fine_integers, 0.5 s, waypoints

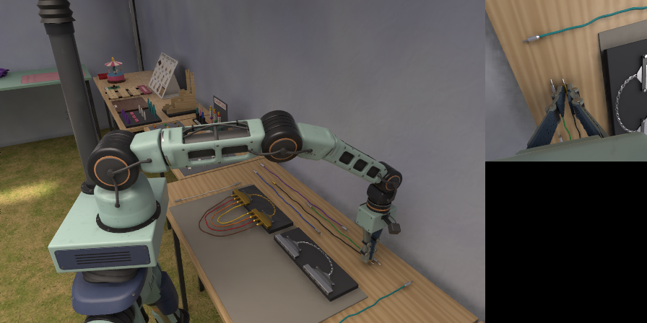R 696 71 34, 0 0 -100, -91 -41 0, 8. Base. Camera 254 -689 791, 7 88 -47, 100 -8 -1
69566,7115,3409,26332,-17087,-8,802,0,0,0

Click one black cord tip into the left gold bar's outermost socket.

69567,7173,20822,30134,-9001,169,0,-5,-2,0
